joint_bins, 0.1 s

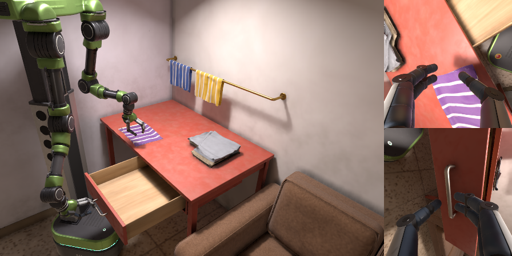R joints 77 -3 54 16 -63 -135, 241 -366 702, 55 64 -54, 35 41 84, 24, tips 0 -21 146, 12 20 146, -12 20 146. L joints -18 -25 118 7 -102 27, 333 149 893, 48 3 -88, -87 -14 -48, 40, tips 0 29 146, 12 -28 147, -12 -28 146. Torso joints 758. Base. Camera 893 -1285 1747, -13 87 -47, 99 17 4

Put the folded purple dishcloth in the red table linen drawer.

128 128 128 128 128 128 52 128 126 128 128 129 128 128 130 128 128 128 128 128 128 128 80 128 128 128 128 128 128 128 128 128 128 128 128 128
